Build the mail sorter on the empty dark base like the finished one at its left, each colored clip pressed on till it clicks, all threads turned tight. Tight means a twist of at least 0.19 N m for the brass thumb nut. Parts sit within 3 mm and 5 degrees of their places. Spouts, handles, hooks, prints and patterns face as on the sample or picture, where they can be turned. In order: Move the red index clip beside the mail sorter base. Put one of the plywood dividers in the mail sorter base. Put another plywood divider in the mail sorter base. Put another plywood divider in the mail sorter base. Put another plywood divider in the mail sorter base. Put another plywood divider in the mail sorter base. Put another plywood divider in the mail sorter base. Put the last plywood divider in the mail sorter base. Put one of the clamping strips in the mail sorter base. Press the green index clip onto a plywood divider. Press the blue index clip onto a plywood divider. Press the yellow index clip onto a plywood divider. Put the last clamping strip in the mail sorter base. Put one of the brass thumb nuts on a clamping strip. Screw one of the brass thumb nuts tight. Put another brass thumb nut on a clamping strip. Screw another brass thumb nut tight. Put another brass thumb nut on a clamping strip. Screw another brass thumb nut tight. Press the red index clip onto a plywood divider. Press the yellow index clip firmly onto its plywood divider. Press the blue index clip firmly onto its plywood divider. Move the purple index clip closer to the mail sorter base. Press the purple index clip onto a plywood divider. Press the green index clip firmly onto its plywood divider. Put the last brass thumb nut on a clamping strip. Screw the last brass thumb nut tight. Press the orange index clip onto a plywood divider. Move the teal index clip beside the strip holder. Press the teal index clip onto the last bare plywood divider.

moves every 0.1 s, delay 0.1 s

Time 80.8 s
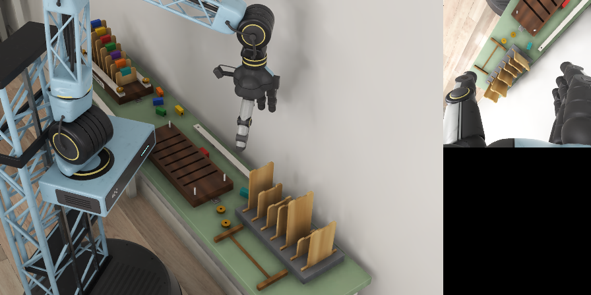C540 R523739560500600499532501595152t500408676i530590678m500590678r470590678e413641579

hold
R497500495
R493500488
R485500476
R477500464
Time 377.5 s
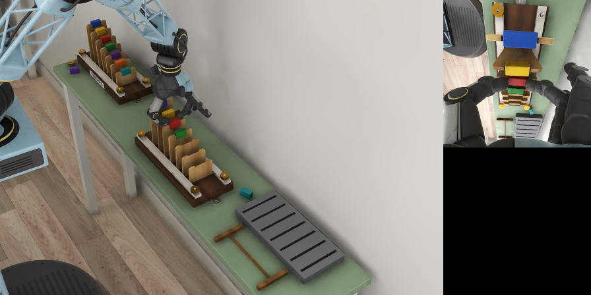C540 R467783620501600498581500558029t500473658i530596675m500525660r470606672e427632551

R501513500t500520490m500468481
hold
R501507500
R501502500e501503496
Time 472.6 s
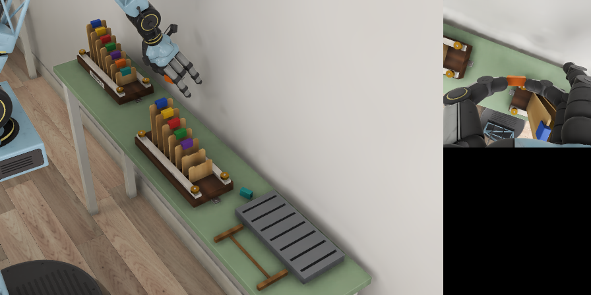C540 R461773666521594529582499443029t500471658i530594676m500523660r470595676e396617598

R508493474500486500500e512497469
R510494472500486500500e510498470
R511494469500484501500e509499471
R512494466500482501500e508499472
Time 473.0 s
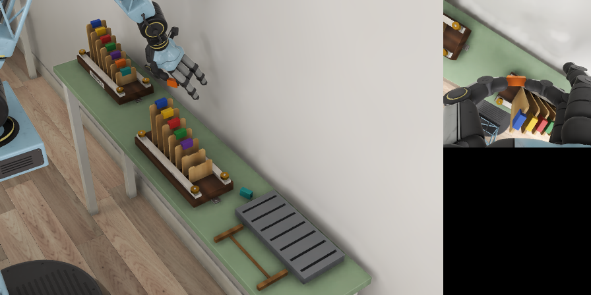C540 R464771656516594531591499458029t500471658i530594676m500523660r470595677e399616589

R512493464500481500500e507499474
R513493463500481500500e507499474
R512492464500481500500e508500473
R513492463500480500500e508502474
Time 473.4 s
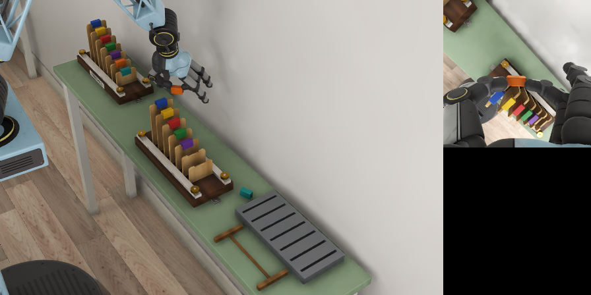C540 R470767640506594534599498487029t500471658i530594676m500523660r470595677e402615575

R512493463499480501500e508503476
R512495463499481501500e510504478
R512503463500481500500e515507479
R513512462500481500500
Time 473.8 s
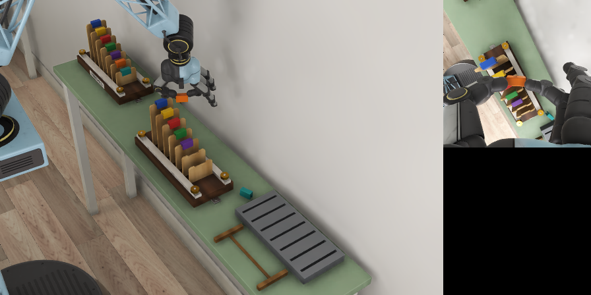C540 R474765626497594534599499511029t500471658i530594676m500523660r470595677e405616568

R513523461500481500500
R514531461499481500500
R513536460499481501500
R513536461499482500500
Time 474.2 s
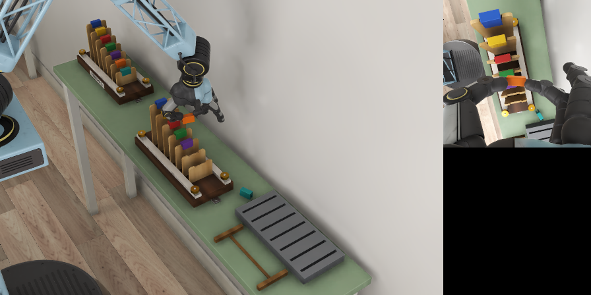C540 R479775610488594532593499538029t500471658i530594676m500523660r470595677e415622559

R511531467500484500500
R509524474500488500500
R505519484499493500500
R502515493499497499500
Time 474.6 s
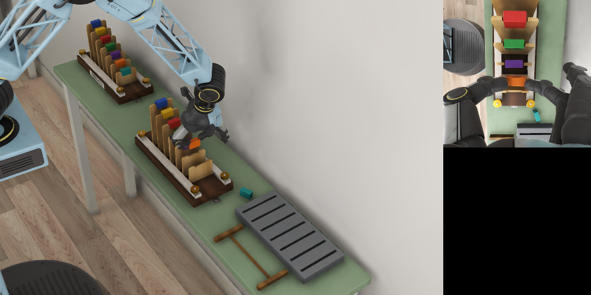C540 R483787597481594529583499556029t500471658i530594676m500523660r470595677e427632551

R500508498
R500502500
R500500500500500500500
hold
hold
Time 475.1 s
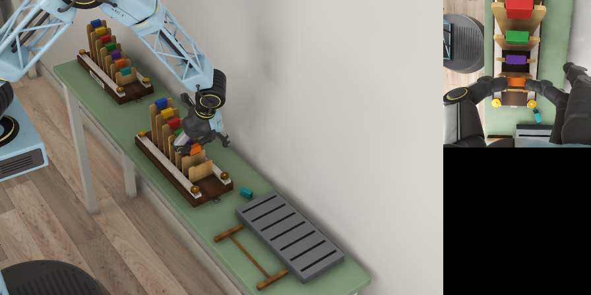C540 R483790596481594528582499558029t500471658i530594676m500523660r470595677e430635551

R498502501
R497504502
R498505502500499500500
hold
